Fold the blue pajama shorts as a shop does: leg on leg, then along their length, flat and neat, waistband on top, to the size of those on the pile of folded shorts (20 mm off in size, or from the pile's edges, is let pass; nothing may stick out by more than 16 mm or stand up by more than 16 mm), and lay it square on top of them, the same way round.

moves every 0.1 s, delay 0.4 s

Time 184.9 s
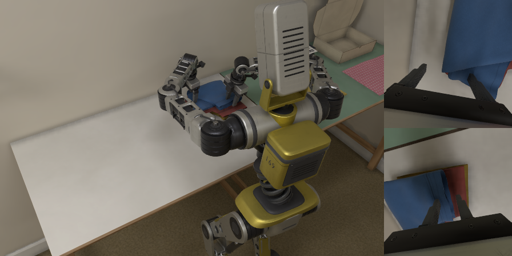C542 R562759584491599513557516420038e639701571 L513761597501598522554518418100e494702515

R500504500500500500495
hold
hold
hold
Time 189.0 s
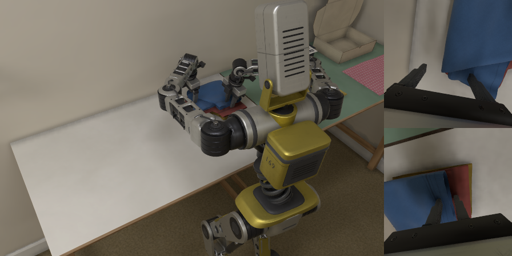C542 R561763585492599512558514420029e637703571 L513761596501597522554518418099e494702515

R500504501
R500505501501500501494
R499504503502500501500 L499505501
R499504503502500502496
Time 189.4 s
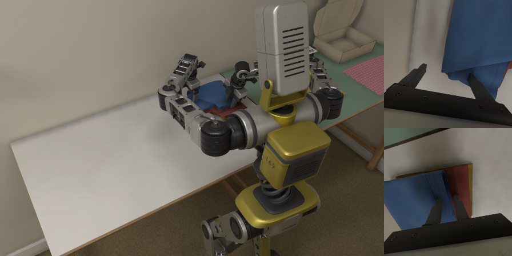C542 R561764585487598518557522421028e640703571 L513761596501598522554518418099e494702515

R498503503503500502500
R499503503504500502497 L500505501
R498503504504500503500
R499503503503500503497
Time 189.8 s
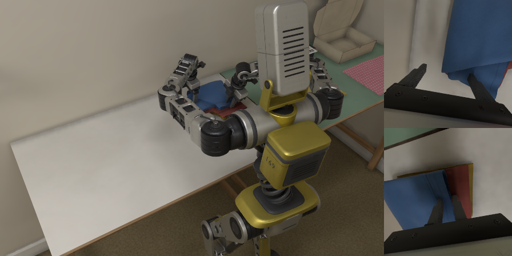C542 R561764585486597520557524421023e640704571 L513761596501597522554518418099e494702515

hold
hold
R499503502
hold
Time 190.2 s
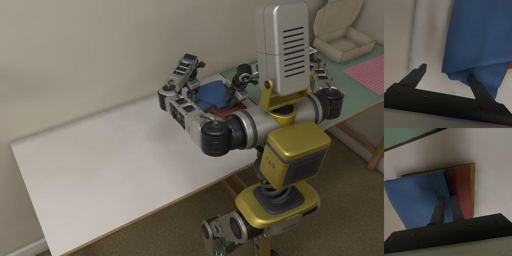C542 R560764585482595525556530423016e642704570 L513761596501597522554518418099e494702515

hold
R499503502500500500504
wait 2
R500503501500500500497
R500503501500500500494
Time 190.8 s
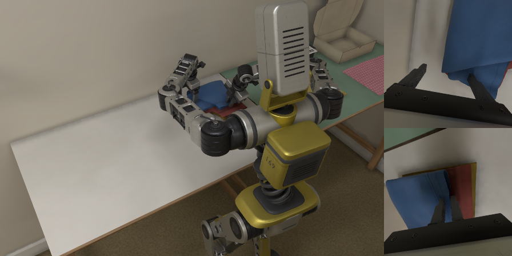C542 R560764585481595526555532423014e642704570 L513761596501598522554518418099e494702515

R500503501501500501500
R499503502502500502497
R499503503504501502500
R498503504505501503497
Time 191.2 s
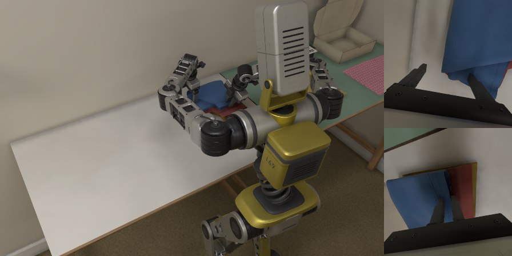C542 R560764586481595526555532423015e642704570 L513761596501598522554518418099e494702515

R498502504505500504500
R499502503505500504495
R499502503505500503500
R499503502503500502500 L500505501
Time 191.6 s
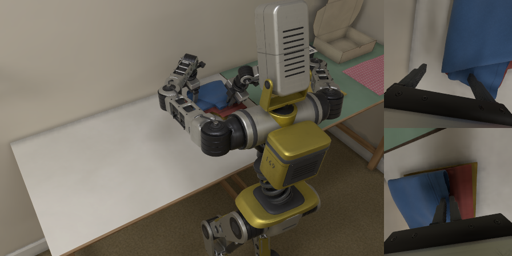C542 R560764586479593529554536424009e643704570 L513761596501598522554518418099e494702515

R499503502
hold
R499502502500500500500
hold
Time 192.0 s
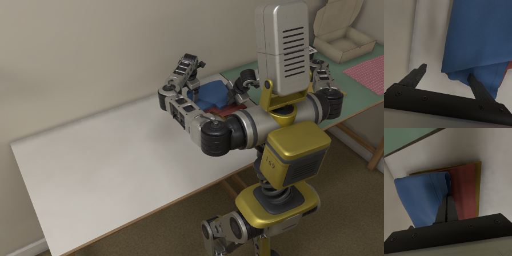C542 R560763587474590536552545427002e645705570 L513761596501598522554518418099e494702515

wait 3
R500500501
R500500500501501501500
R500499500
R500498499501500501500
R501498498501500501500 L500504500
R501499498502501501500
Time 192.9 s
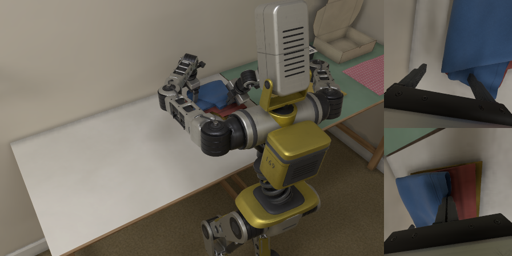C542 R559763587473589537552546428002e646706570 L513761596501598522554518418099e494702515

R501500497502501501500
R501501496502501501500
R502501496
R502500495501500501500
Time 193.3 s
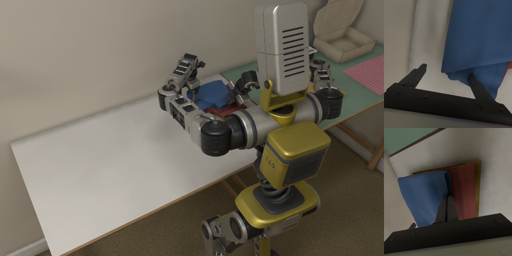C542 R560762586472588539551548428002e647706569 L513761596501598522554518418099e494702515

R502500495501500501500
R502500495501501501500
R502500495501501501500
R502501497
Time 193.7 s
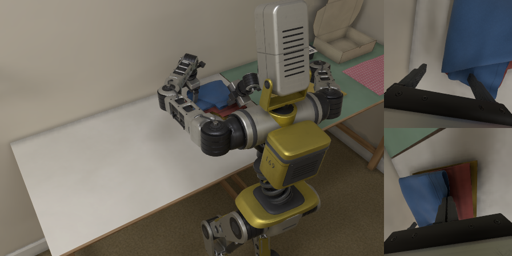C542 R560762585471586542549551429002e647706569 L513761596501598522554518418099e494702515

R501501498501500500500
hold
hold
hold
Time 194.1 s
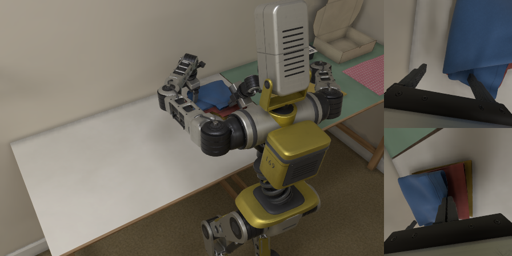C542 R561762582470585544547553429002e649707569 L513761596501597522554518418099e494702515

R500500500 L500504500
R501500499
R502500498
R502500497
R502500496
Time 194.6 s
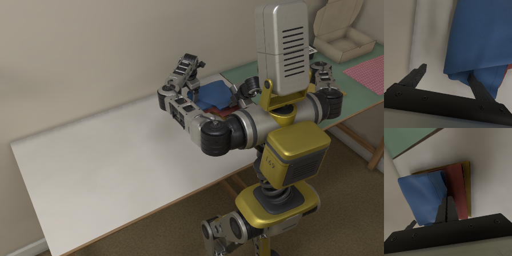C542 R562762582470585544547553430002e649707569 L513761596501597522554518418099e494702515

R502500496
R502500496
R502500496
R502500496
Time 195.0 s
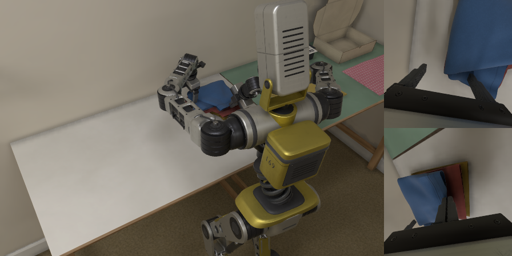C542 R562762580470584544547553430002e649707568 L513761596501597522554518418099e494702515

R502500496
R502500497499501500500
R501500498
hold
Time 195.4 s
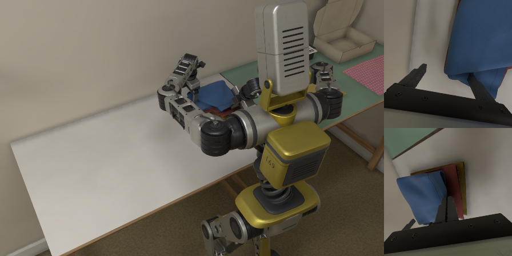C542 R563762579470584544547554430002e650707568 L513761596501597522554518418099e494702515

hold
hold
R501500499
R501501498
R502501498
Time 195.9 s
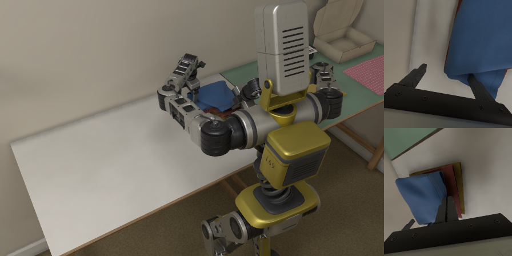C542 R564762577471585544547553429002e650707568 L513761596501597522554518418099e494702515

R502501497
R502500497
R502500497501501500500
R502500497
R502501496
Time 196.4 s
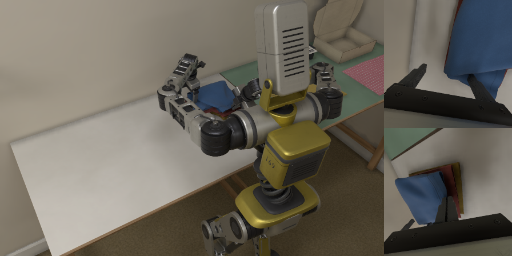C542 R564762577470585544547553429002e651707568 L513761596501597522554518418099e494702515

R502501497
R502500497500501499500
R502500498
R501500498
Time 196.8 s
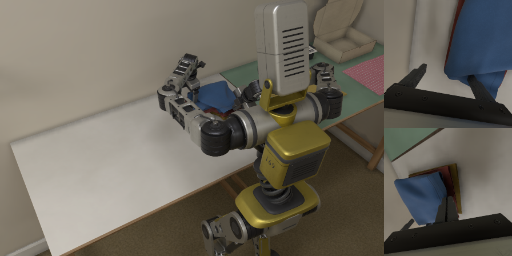C542 R566762575471584545546554429002e651708568 L513761596501597522554518418099e494702515

R501501499
hold
hold
hold
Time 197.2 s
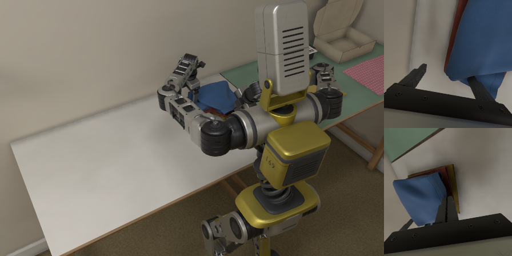C542 R566762574472585545546553429002e651708568 L513761596501597522554518418099e494702515

R499500501
R499500502
R498500502
R498501502
R498501503500500501500
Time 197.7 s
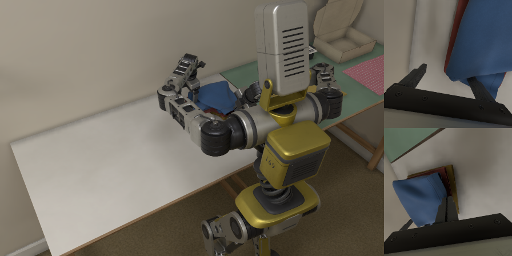C542 R567762574472585545546553429002e651708568 L513761596501597522554518418099e494702515

R498501504
R498501504
R498501503499499500500
R498501502
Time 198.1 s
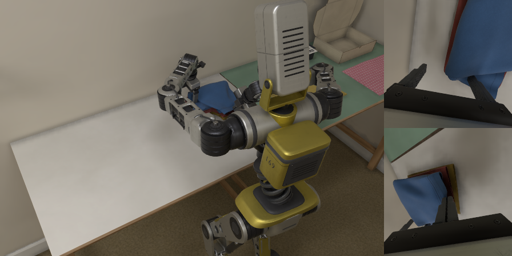C542 R566762574472585545546553429002e651708568 L513761596501597522554518418099e494702515

R498500503
R498500503
hold
R499501501
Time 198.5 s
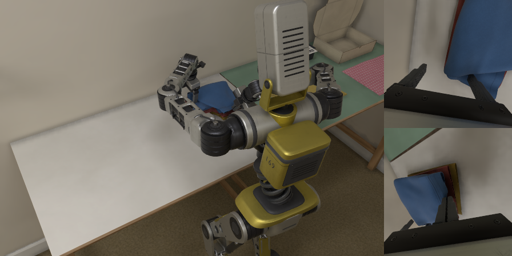C542 R565762576471585544546553429002e651708568 L513761596501597522554518418099e494702515

hold
hold
hold
hold
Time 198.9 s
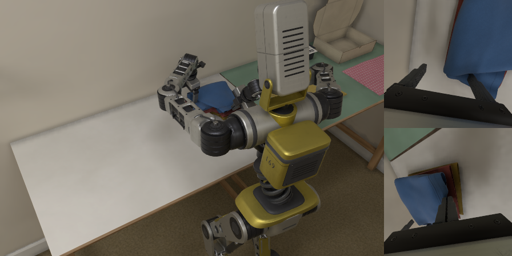C542 R564762577471585544546553429002e651708568 L513761596501597522554518418099e494702515

R501500500497500498514
R501500499494500496507
R500500499492500495500
R501501498491500495506
R501500498491500494500
R501499498490500494505
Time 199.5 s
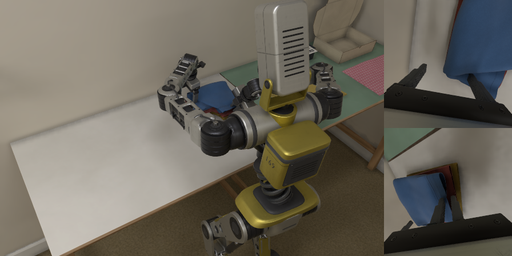C542 R565762576473587542547550427013e650708568 L513761596501597522554518418099e494702515

R502500497490500494500
R502501497490500494505
R502500497490500494500
R502500496491500494505
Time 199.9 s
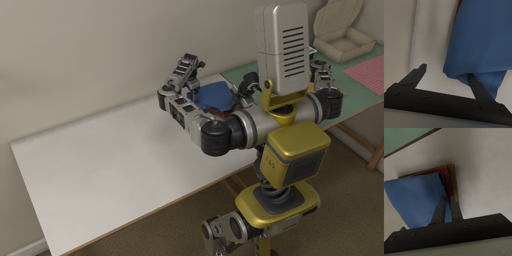C542 R565762576481593530551536422019e647706569 L513761596501597522554518418099e494702515

R502501496491500494500
R502502497491500495500
R502504497492500495500
R502505497493500495500
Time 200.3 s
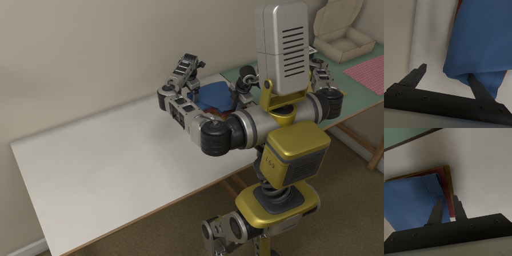C542 R566762574490598515553518417029e644705570 L513761596501597522554518418099e494702515

R501504499495500497500
R500502500498500499504
hold
hold
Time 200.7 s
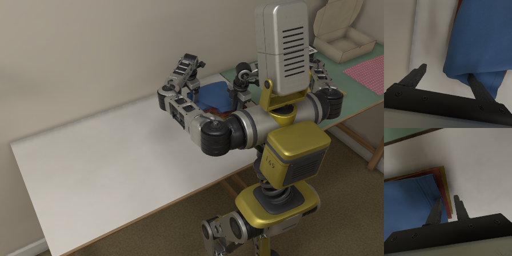C542 R567764572498600503554503416029e641705570 L513761596501597522554518418099e494702515

R500502500500500500497
hold
hold
hold
R500495501e501494501 L500501501501500500503
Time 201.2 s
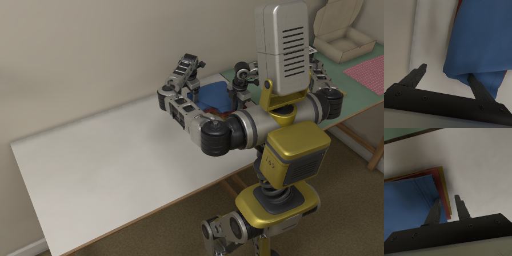C542 R567764572500600500554500416032e639705571 L513761596501597522554518418099e494702515

R500488501501500500500 L500498500501500500496
R499483502 L500496500
R498483503501500501496 L500493500501500500494
R497486505500500503500 L500492499501500499500
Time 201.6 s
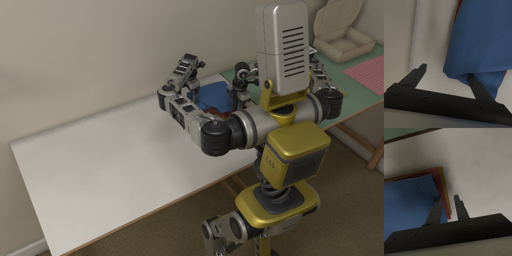C542 R567764572500600500554500416030e639705571 L513761596501597522554518418099e494702515

R495490508500499504492 L501492498501500499487
R492492513499499505500 L501493499501500499500
R489493518499500506496 L502495499501501498486
R486494523499500507500 L503496498501501497500
